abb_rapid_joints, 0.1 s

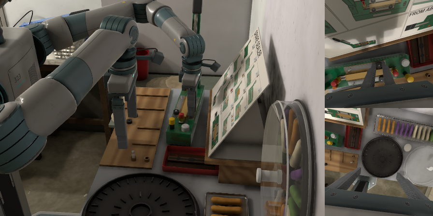R joints 118 47 -89 114 -64 101 -110, 496 -232 292, 0 0 -100, 0 -100 0, 128. L joints 100 34 -103 94 -82 82 -130, 645 182 85, 0 0 -100, -15 -99 0, 21. Torso joints 664. Base. Camera 689 -1047 870, -10 84 -53, 99 10 -3
T_ROB_R: MoveAbsJ [117.6,46.9,-89.4,114.3,-64.1,100.7,-110.1], vmax, fine, tool0;
T_ROB_R: g_MoveTo 128.0;
T_ROB_L: MoveAbsJ [100.2,33.7,-102.9,94.3,-82.5,82.2,-129.7], vmax, fine, tool0;
T_ROB_L: g_MoveTo 21.3;
Set_torso [663.7];
Set_base [0.0,0.0,0.0];

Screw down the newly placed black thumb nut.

T_ROB_L: MoveAbsJ [100.2,33.8,-103.0,94.5,-82.4,82.1,-137.3], vmax, fine, tool0;
T_ROB_L: g_MoveTo 13.3;
